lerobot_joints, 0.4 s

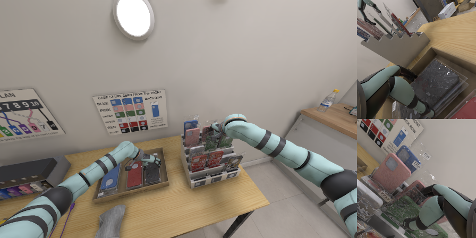R joints 61 45 -51 98 65 -81 69, 569 -123 248, 13 1 -99, 96 27 13, 45, tips 12 10 104, 21 68 105, 5 66 105. L joints 36 41 -36 73 103 -69 -38, 498 211 43, 1 -2 -100, -35 94 -3, 76, tips 13 6 105, 18 -83 106, 4 -83 105. Torso joints 327. Base. Head 6 32. Camera 99 6 676, 82 9 -57, 11 -99 -1
{"right_j1.pos": 61.5, "right_j2.pos": 45.0, "right_j3.pos": -50.8, "right_j4.pos": 98.1, "right_j5.pos": 64.8, "right_j6.pos": -81.3, "right_j7.pos": 69.3, "right_grip.pos": 55, "right_thumb_x.pos": 12.2, "right_thumb_y.pos": 9.8, "right_thumb_z.pos": 104.3, "right_index_x.pos": 20.5, "right_index_y.pos": 68.0, "right_index_z.pos": 105.1, "right_middle_x.pos": 5.2, "right_middle_y.pos": 66.0, "right_middle_z.pos": 104.8, "left_j1.pos": 35.6, "left_j2.pos": 41.0, "left_j3.pos": -36.2, "left_j4.pos": 73.0, "left_j5.pos": 103.1, "left_j6.pos": -69.2, "left_j7.pos": -37.9, "left_grip.pos": 95, "left_thumb_x.pos": 12.8, "left_thumb_y.pos": 6.0, "left_thumb_z.pos": 104.6, "left_index_x.pos": 18.0, "left_index_y.pos": -82.5, "left_index_z.pos": 105.8, "left_middle_x.pos": 3.5, "left_middle_y.pos": -83.3, "left_middle_z.pos": 105.3, "t1.pos": 327.2, "forward.pos": 0.0, "left.pos": 0.0, "turn_left.pos": 0.0, "pan.pos": 6.1, "tilt.pos": 31.9}

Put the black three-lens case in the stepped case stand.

{"right_j1.pos": 63.5, "right_j2.pos": 43.7, "right_j3.pos": -50.9, "right_j4.pos": 94.8, "right_j5.pos": 67.1, "right_j6.pos": -81.7, "right_j7.pos": 67.3, "right_grip.pos": 72, "right_thumb_x.pos": 12.4, "right_thumb_y.pos": 9.3, "right_thumb_z.pos": 104.2, "right_index_x.pos": 20.5, "right_index_y.pos": 68.2, "right_index_z.pos": 105.1, "right_middle_x.pos": 6.2, "right_middle_y.pos": 92.7, "right_middle_z.pos": 100.4, "left_j1.pos": 36.0, "left_j2.pos": 40.5, "left_j3.pos": -36.1, "left_j4.pos": 71.5, "left_j5.pos": 103.7, "left_j6.pos": -69.5, "left_j7.pos": -38.9, "left_grip.pos": 76, "left_thumb_x.pos": 13.4, "left_thumb_y.pos": -4.4, "left_thumb_z.pos": 106.4, "left_index_x.pos": 17.8, "left_index_y.pos": -75.3, "left_index_z.pos": 106.9, "left_middle_x.pos": 3.5, "left_middle_y.pos": -79.8, "left_middle_z.pos": 105.4, "t1.pos": 327.4, "forward.pos": 0.0, "left.pos": 0.0, "turn_left.pos": 0.0, "pan.pos": 6.1, "tilt.pos": 32.1}
